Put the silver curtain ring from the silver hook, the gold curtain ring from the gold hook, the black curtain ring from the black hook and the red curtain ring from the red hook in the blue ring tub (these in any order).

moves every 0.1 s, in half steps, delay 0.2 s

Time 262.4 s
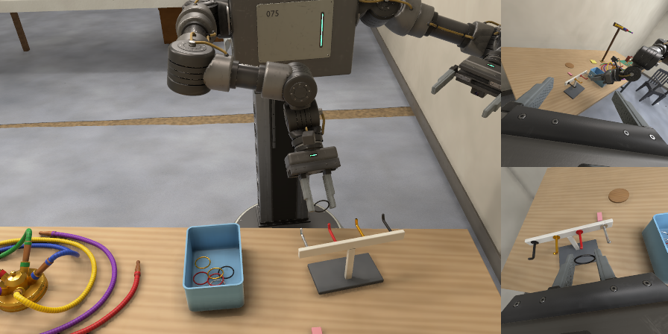C535 R528660434514568428402500480037e459592479 L609615469425524438435488575110e679623566

R383512478506500501500
R385512477507500503500
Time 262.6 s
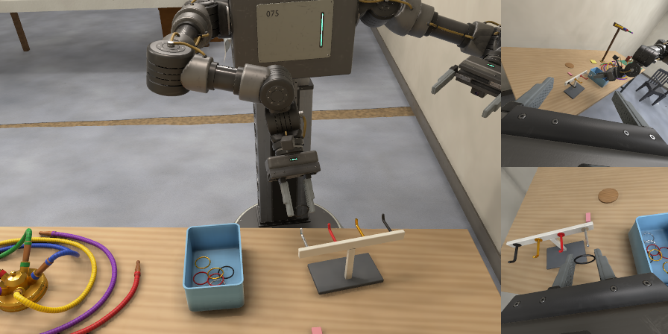C535 R513661431514570430402500480037e447592480 L609615469425524439435488575110e679623566

R386514479515500504500
R383518478522500504500
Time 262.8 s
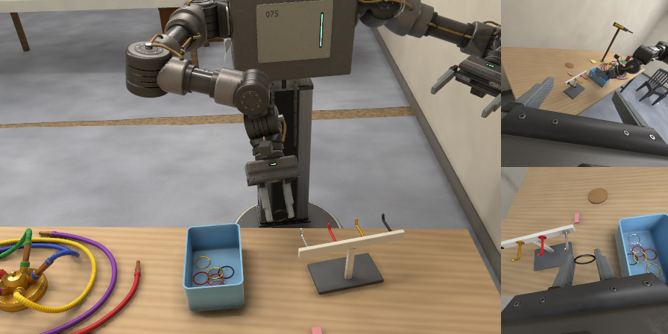C535 R505662430514571431402500480037e435593482 L609615469425524439435488575110e679623566

R384520480528500505500
R390522481531500505500
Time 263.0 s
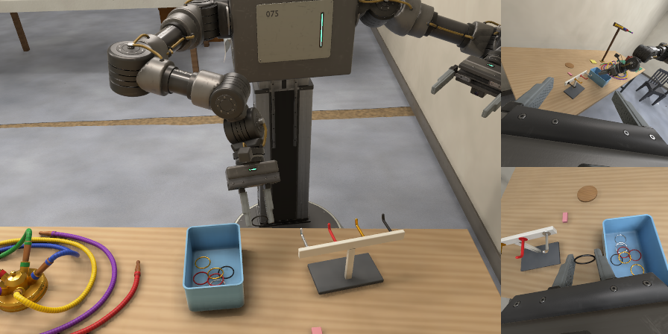C535 R493663427513576437402500480037e426593485 L609615469425524438435488575110e680623566

R409518484526500506500
R432512488520500503500
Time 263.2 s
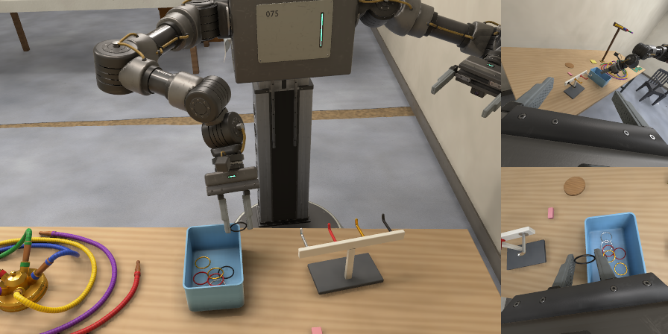C535 R480666425511584447402500480037e420593488 L608615469425524438435488575110e679623566

R461506494511500502500
R480502497
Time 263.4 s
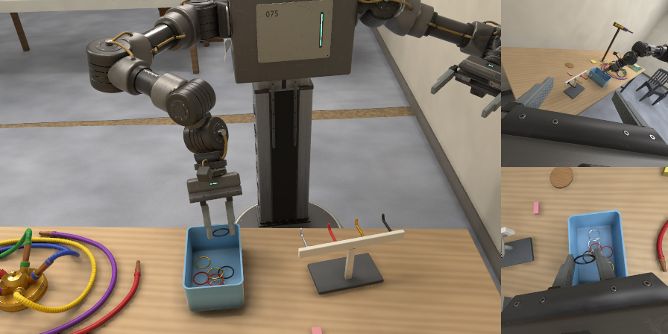C535 R475667424510586451402500480037e417593490 L609615469425524438435488575110e679623566

R494500499501500502500
R497500500
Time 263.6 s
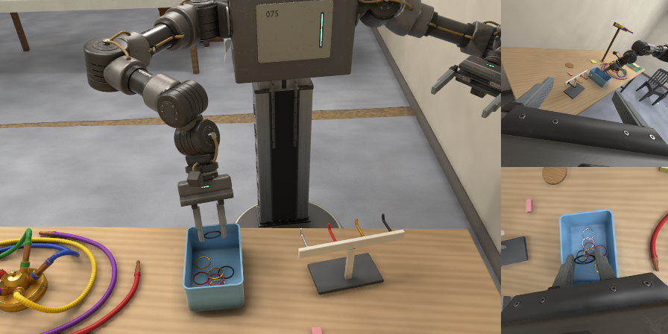C535 R473667424510588453402501480037e416593490 L609615469425524438435488575110e679623566

hold
R500500500
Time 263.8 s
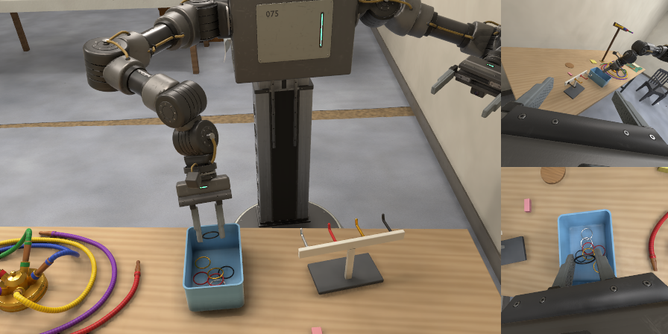C535 R473667424510588453402500480037e416592490 L609615469425524438435488575110e679623566

hold
R502514499503500500500
R502538496508500501500
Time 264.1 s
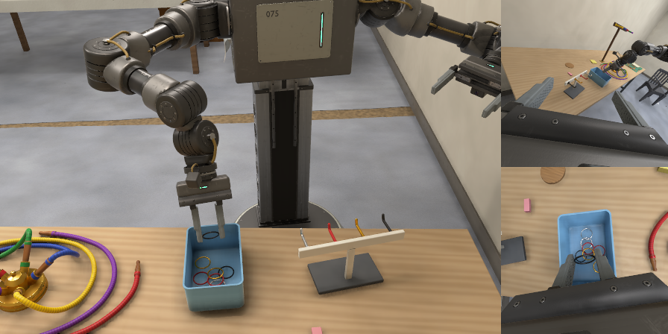C535 R473668424510588453402500480037e416593490 L609615469425524438435488575110e679623566

R503564493512500503500
R504578492515500504500
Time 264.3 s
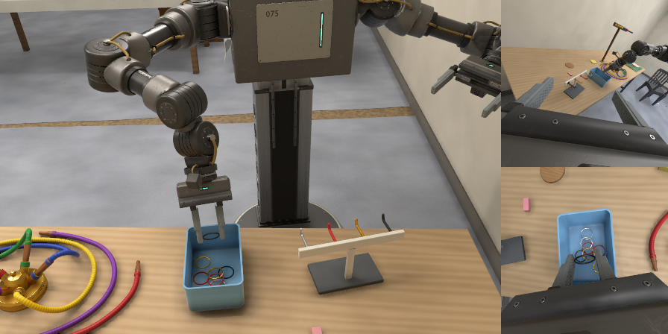C535 R473672423509589456402500480037e418594489 L609615469425524438435488575110e679623566

R503576493515500504500
R502564496511500502500
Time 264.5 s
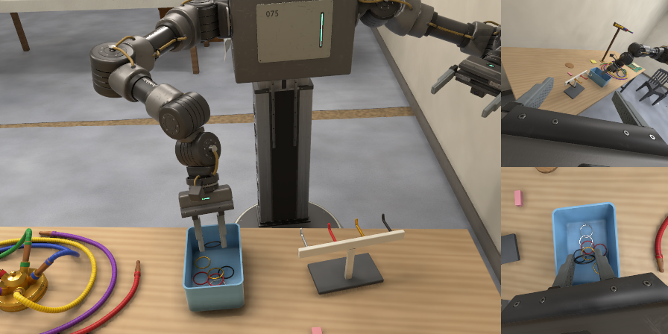C535 R473678423508591459402500480037e421597488 L609615469425524438435488575110e679623566

R502552499506500501500
R500542500503500500500
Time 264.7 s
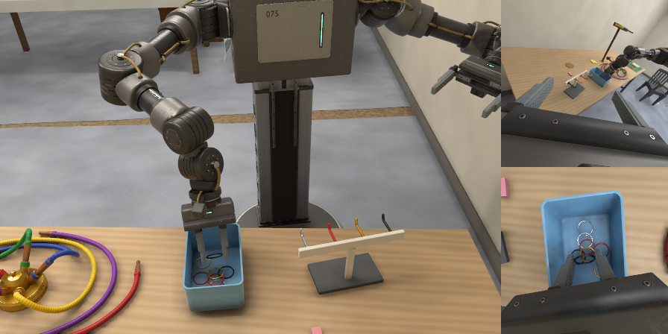C535 R473685422507593464402500480037e425601486 L609615469425524438435488575110e680623566

R498530501501500502517
R499516498
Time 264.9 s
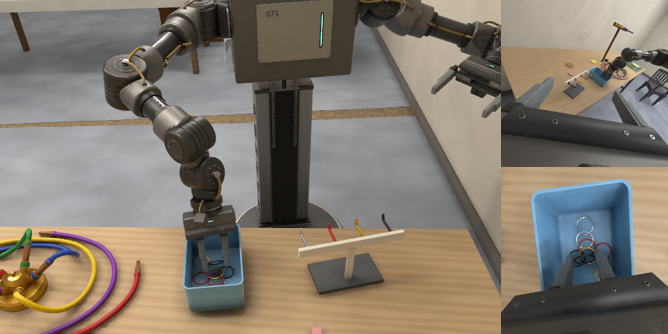C535 R473689422507593465402500480037e426604486 L609615469425524438435488575110e679623566

hold
R500500500
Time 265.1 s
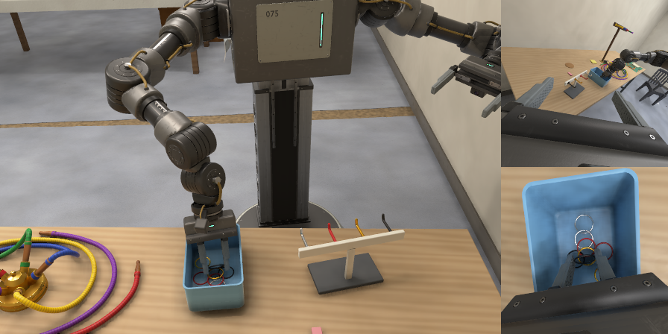C535 R473691422507593465402500480045e427605486 L609615469425524438435488575110e679623566

hold
hold
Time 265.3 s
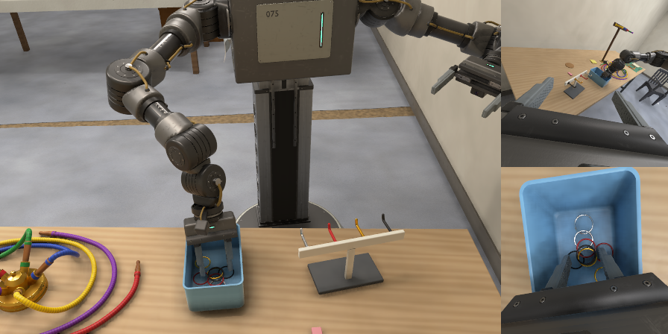C535 R473691422507593465402500480054e427605486 L609615469425524438435488575110e679623566

hold
hold
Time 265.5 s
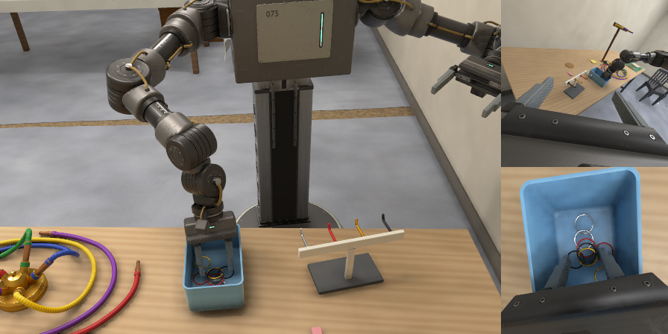C535 R473691422507593465402500480054e427605486 L609615469425524438435488575110e679623566

R500466503494500499500
R498430504489500495500
R499400506484500494500
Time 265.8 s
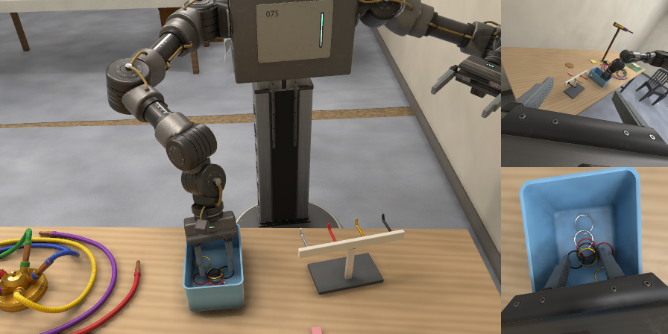C535 R473690422507593464402499480054e426604486 L609615469425524438435488575110e679623566

R498392511482500496540e457444519
R498394524478500496540e450444523
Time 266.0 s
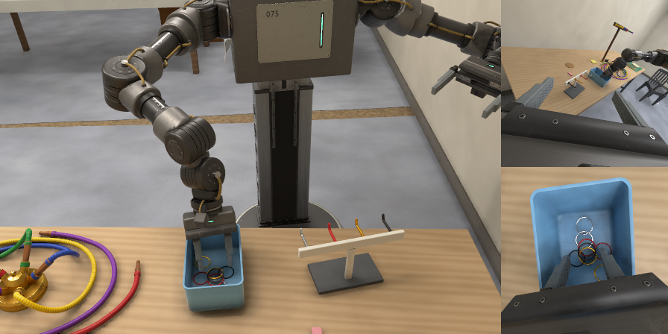C535 R473683422508591460402500480054e421599488 L609615469425524439435488575110e679623566

R498402538474500494540
R496416560468500493540
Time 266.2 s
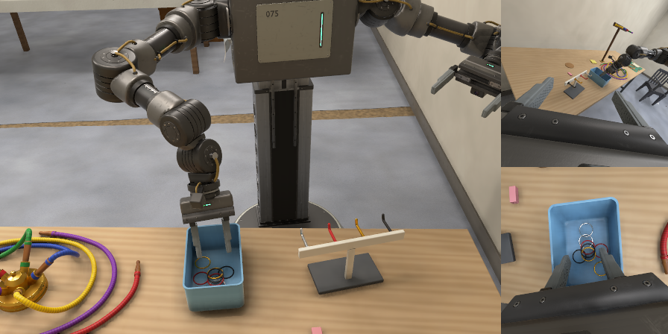C535 R473670424510587453402500480059e417594490 L609615469425524439435488575110e679623566

R494428571465500493537
R495444568470500492500
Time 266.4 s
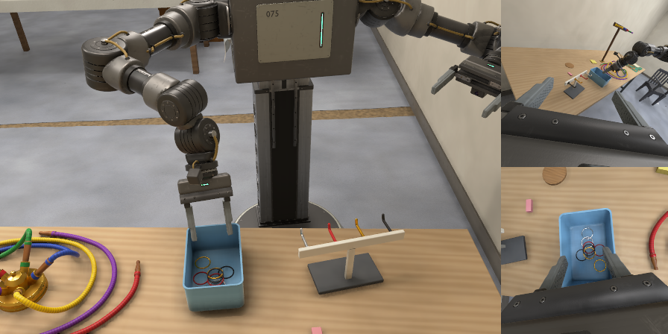C535 R473663428511584446402500480080e410591494 L609615469425524439435488575110e679623566

R496458552476500495500
R498478528488500497500
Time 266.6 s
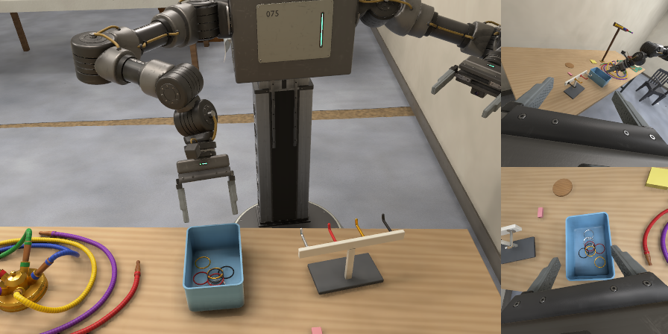C535 R472656435513576436402500480109e404590498 L609615469425524439435488575110e679623566

hold
hold
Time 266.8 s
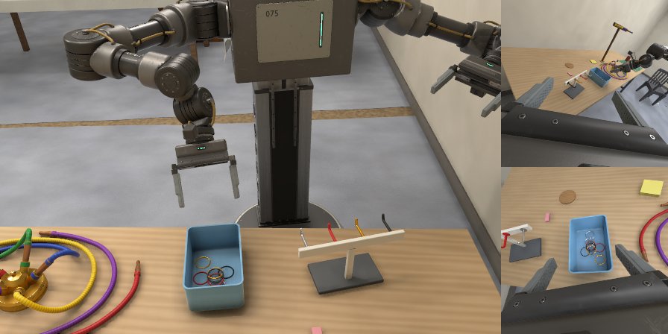C535 R472652440514571431402500480110e402589500 L609615469425524438435488575110e679623566

hold
hold
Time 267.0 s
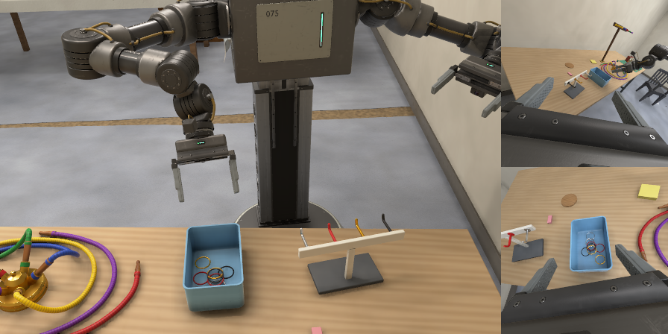C535 R472652440514571431402500480110e402589500 L609615469425524438435488575110e679623566

hold
hold
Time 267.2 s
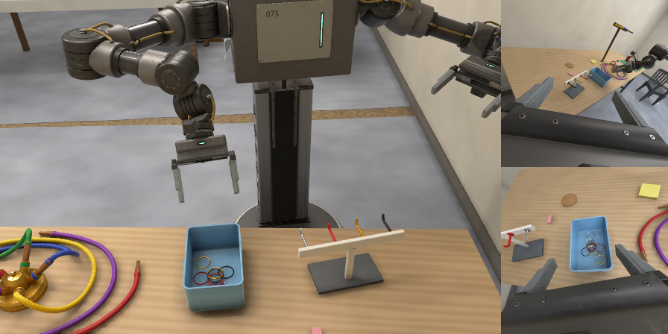C535 R472652440514571431402501480110e402589500 L609615469425524438435488575110e679623566

hold
hold
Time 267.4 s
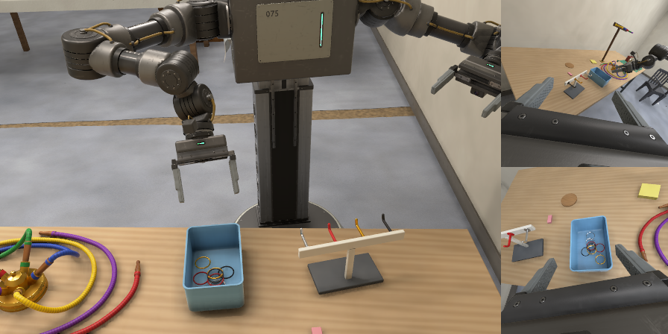C535 R472652440514571431402501480110e402589500 L609615469425524438435488575110e679623566

hold
hold
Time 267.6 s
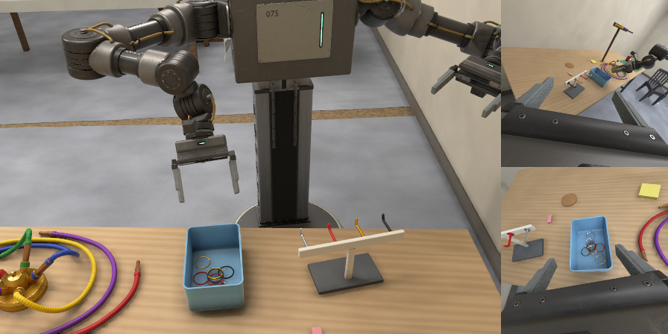C535 R472652440514571431402501480110e402589500 L609615469425524438435488575110e679623566

hold
hold
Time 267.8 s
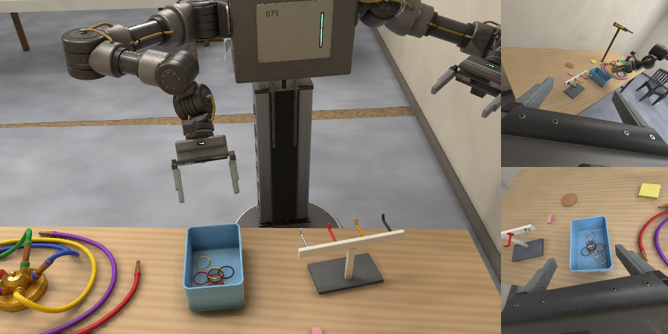C535 R472652440514571431402501480110e402589500 L609615469425524438435488575110e679623566

done
